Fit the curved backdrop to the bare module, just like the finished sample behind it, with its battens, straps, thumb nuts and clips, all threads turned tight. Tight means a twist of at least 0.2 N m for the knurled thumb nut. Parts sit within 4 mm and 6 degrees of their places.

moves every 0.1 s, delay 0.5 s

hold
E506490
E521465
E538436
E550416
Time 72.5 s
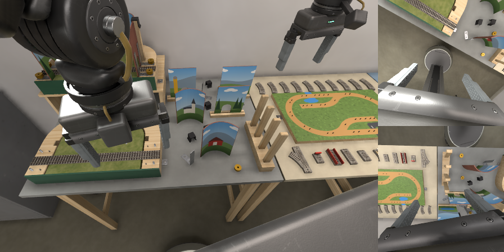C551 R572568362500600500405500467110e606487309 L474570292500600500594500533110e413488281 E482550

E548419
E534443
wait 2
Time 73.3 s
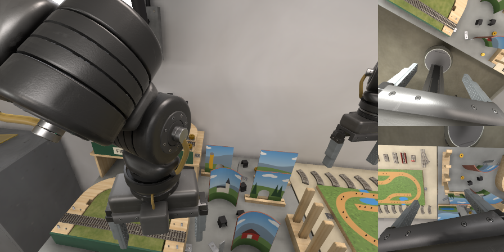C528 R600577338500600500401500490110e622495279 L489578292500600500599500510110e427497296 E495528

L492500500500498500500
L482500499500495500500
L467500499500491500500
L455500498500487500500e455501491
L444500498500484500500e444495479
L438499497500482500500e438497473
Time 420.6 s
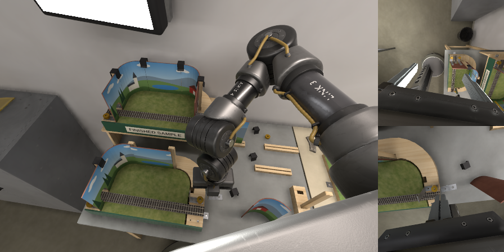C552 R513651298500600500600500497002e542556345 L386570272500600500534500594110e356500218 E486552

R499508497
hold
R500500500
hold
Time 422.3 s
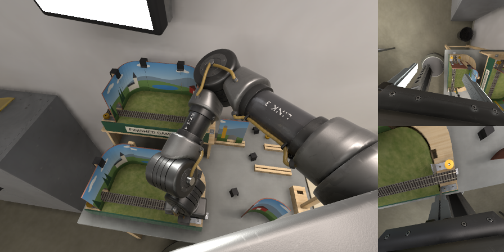C552 R497660283500600500599500488002e517565335 L386570272500600501534499594110e356500218 E486552

hold
hold
hold
hold
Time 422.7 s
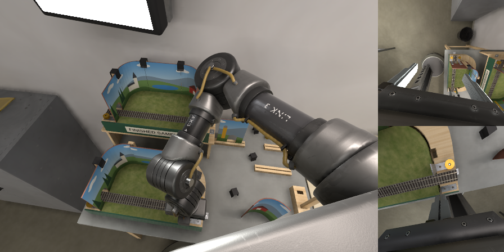C552 R497662283500600500599500488002e517567335 L386570272500600501534499594110e356500218 E486552

hold
R500500500500500500515
hold
hold
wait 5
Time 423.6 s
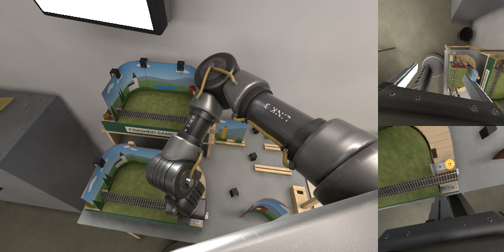C552 R497662283500600500599500488008e517567335 L386570272500600501534499594110e356500218 E486552

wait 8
R501493504500501500500
R503486509
R506477518500502500500
R511473526500504500522
R518479536500505500500
R527489543500506500500
R535498548500507500500
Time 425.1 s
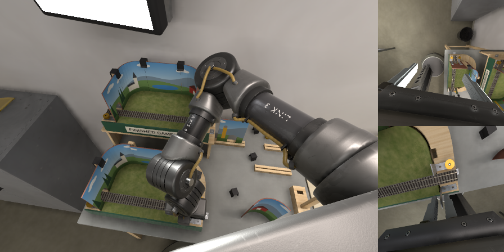C552 R497661284500600500599500488017e518566335 L386570272500600501534499594110e356500218 E486552

R541504549500508500500
R544508549500508500500e575497507
R546509547500508500500e572497500
R547509545500508500500e570498495
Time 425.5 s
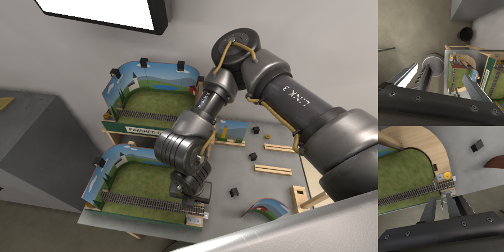C552 R502651294500600500599500483033e529555341 L386570272500600501534499594110e356500218 E486552

R548509543500509500500e564499490
R549509543500509500500
R550509543501508500500
R550509543501508500500
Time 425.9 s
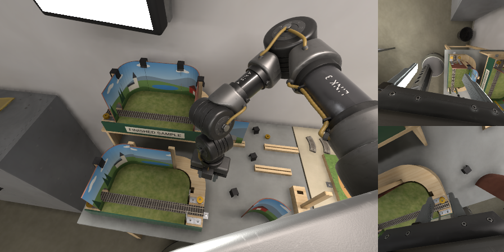C552 R517652315500600500596500472039e559553347 L386570272500600501534499594110e356500217 E486552

R550509541500508500500e544508481
R551509540500508500500
R553509540501509500500
R551509539501508500500
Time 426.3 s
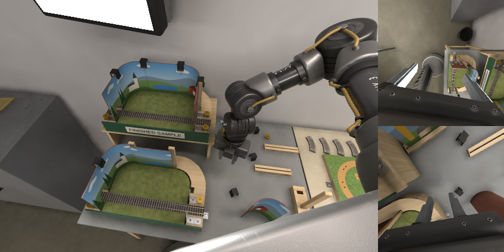C552 R537656334500600499592499460039e586552344 L386570272500600501534499594110e356500218 E486552

R551509540501508500500
R550513539500508500500
R548519535500508500500
R541527530501506499500
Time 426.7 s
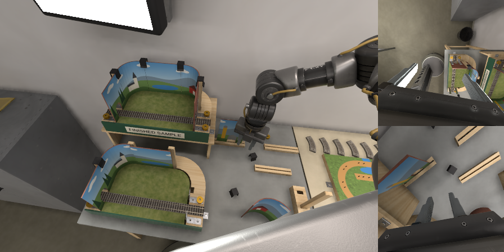C552 R558660352500600499586500450039e605555337 L386570272500600501534499594110e356500218 E486552

R532534524501505499500e485523505
R523534518e482526506
R516530513501502500500e485528503
R510523507501502500500e489524502
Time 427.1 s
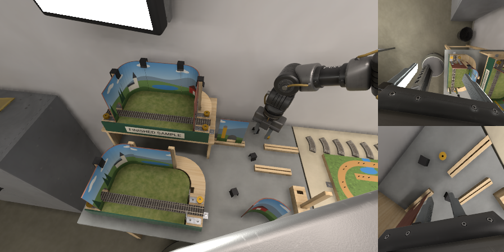C552 R579665369499600499580500440039e612557333 L386570272500600501534499594110e356500218 E486552

R506516503e492516501
R502508501e496509501
hold
hold
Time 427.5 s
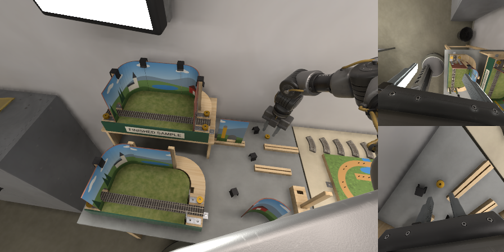C552 R594677380500600499575500434039e606567334 L386570272500600501534499594110e356500218 E486552

hold
hold
R500500500
R500503500
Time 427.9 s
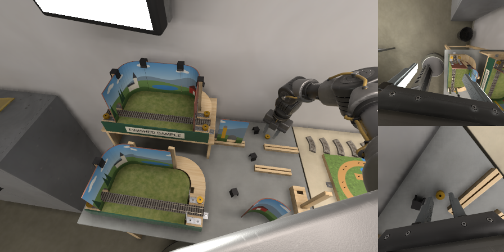C552 R597684382500600500574500433039e603574335 L386570272500600501534499594110e356500218 E486552

R500508500
R499512500
R499514501
R499511501
R500505500
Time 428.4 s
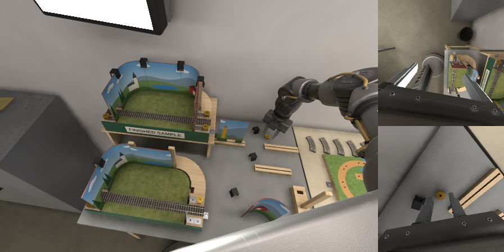C552 R597684382500600500574500433039e603574335 L386570272500600501534499594110e356500218 E486552

hold
R500500499500500500462
hold
R500500500
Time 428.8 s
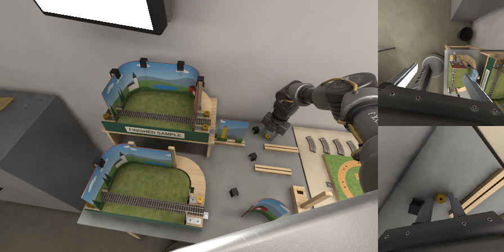C552 R597690382500600500574500433039e600578335 L386570272500600501534499594110e356500218 E486552

hold
hold
hold
hold
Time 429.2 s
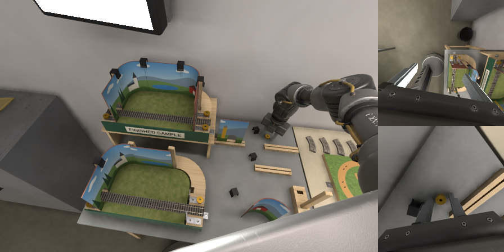C552 R597690382500600500574500433039e599579335 L386570272500600501534499594110e356500218 E486552

hold
R500499500
R500494500
R500487500
R500476500
R501468500
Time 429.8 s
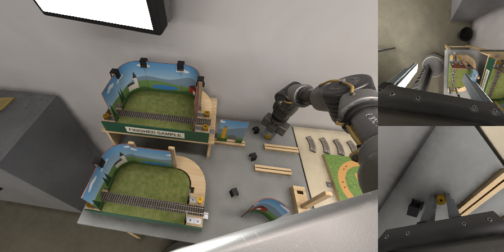C552 R597690382500600500574500433025e599579335 L386570272500600501534499594110e356500218 E486552

R500464500
R500465499
R500472500
R500482500
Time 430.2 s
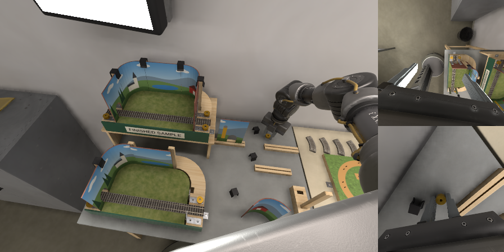C552 R597688382500600500574500433024e601577335 L386570272500600500534499594110e356500218 E486552

R499491500
hold
hold
hold
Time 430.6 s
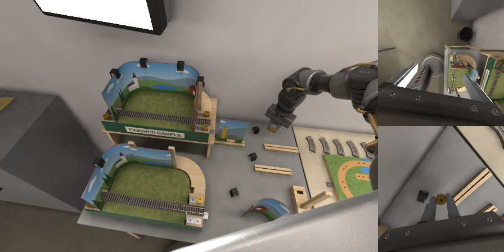C552 R597674382500600500574501433024e608566334 L386570272500600501534499594110e356500218 E486552

R495497496
R488493491
R479487485e507487498
R470482479
